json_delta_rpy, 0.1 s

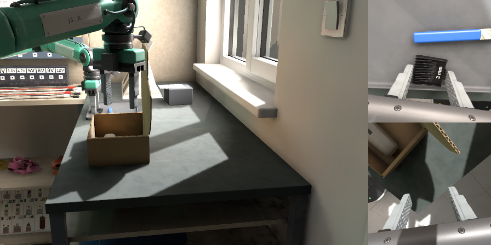R 632 -313 197, 0 1 -100, 83 -56 0, 60. L 527 325 19, 1 0 -100, -13 -99 0, 53. Base. Camera 635 -1148 394, 17 94 -29, 99 -17 1

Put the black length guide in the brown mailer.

{"left": {"grip": 0.45}}
